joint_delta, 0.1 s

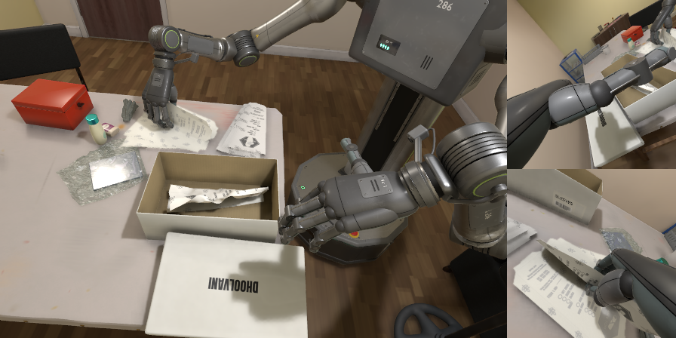R joints 33 37 81 54 -90 -24, 689 -421 746, -16 -1 -99, 82 55 -14, 7, tips 23 61 143, 25 84 149, 5 86 149, -15 82 144, -33 82 131. L joints 44 27 104 49 -96 -6, 714 224 934, 13 -11 -99, -78 60 -17, 83, tips 146 -24 50, 25 -124 148, 5 -125 149, -15 -125 145, -32 -83 130. Torso joints 609. Camera 997 336 1367, -46 -49 -74, -78 62 7

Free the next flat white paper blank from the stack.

R516495473495479513500t500500500i500500500m500500500r500500500l500500500 L500500500500500500499i500500500m500500500r500500500l502500499
